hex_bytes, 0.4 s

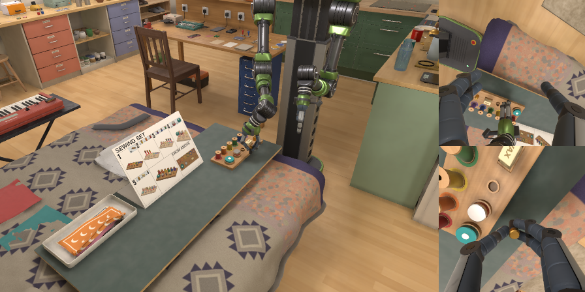R 151 958 1386, 0 100 0, 100 0 6, 6, tips 0 -12 145, 12 11 146, -12 12 146. L 373 785 1332, -1 100 -1, -25 -1 -97, 100, tips 0 59 146, 12 -58 146, -12 -58 146. Base. Camera 1042, -1 56 83, 100 1 0

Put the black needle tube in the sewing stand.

9627537E47FF7FF86FF848007CE81380081C80480082A811800800800800800800353800800800800800800800800800800800800
